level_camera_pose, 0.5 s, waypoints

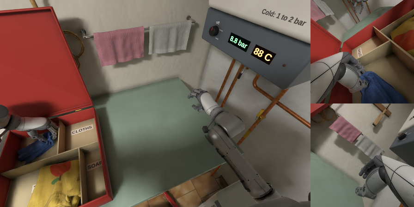R 195 527 523, -27 70 66, -28 -71 65, 36, tips 14 25 134, 25 77 136, 7 77 135, -11 77 132. L -514 615 363, -3 100 -2, -84 -4 -54, 17, tips 16 -34 134, 24 -68 135, 6 -67 135, -11 -68 132. Base. Head -12 46. Camera 649, 0 72 69, 100 0 0
R549632381473570566472429565036t500500500i500500500m500500500r500500500 L371654341497600498416496446017t500500500i500500500m500500500r500500500 B500500500 E500500

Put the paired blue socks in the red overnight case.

L371650340497600498416496446029t499505500i500495500m500493500r500494500
